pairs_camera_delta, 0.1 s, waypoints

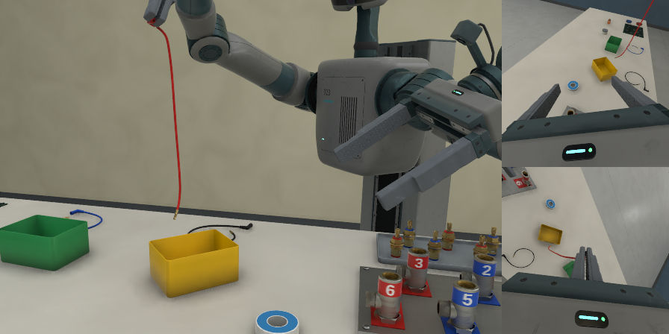R -146 -235 664, -18 90 -39, -71 -40 -58, 4. L 149 8 569, -83 56 7, -19 -40 90, 128. Camera 318, 1 -98 -20

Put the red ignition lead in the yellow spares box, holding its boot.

R: position x=+53 y=+10 z=-45 rotation rx=-0.5 ry=-2.5 rz=+2.1 grip=-4 | L: position x=+0 y=+0 z=+0 rotation rx=-0.1 ry=+0.0 rz=+0.0
